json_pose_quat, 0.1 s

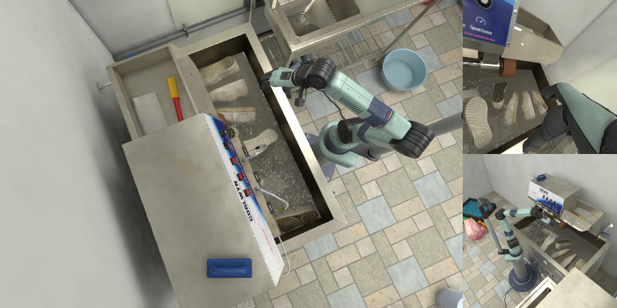R 428 63 602, 0 0 -100, 100 0 0, 96, tips 15 -12 123, 21 106 124, 4 106 125, -13 107 122, -28 104 102. Camera 424 536 1627, 7 -17 -98, -93 -38 0
{"arm": {"position": [0.428, 0.063, 0.602], "rotation": [0.000, 0.707, 0.707, 0.000], "gripper": 0.096, "thumb": [0.015, -0.012, 0.123], "index": [0.021, 0.106, 0.124], "middle": [0.004, 0.106, 0.125], "ring": [-0.013, 0.107, 0.122], "little": [-0.028, 0.104, 0.102]}}

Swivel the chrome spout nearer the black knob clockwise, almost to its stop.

{"arm": {"thumb": [0.015, -0.011, 0.123], "index": [0.021, 0.105, 0.124], "middle": [0.004, 0.105, 0.125], "ring": [-0.013, 0.106, 0.122], "little": [-0.028, 0.103, 0.102]}}
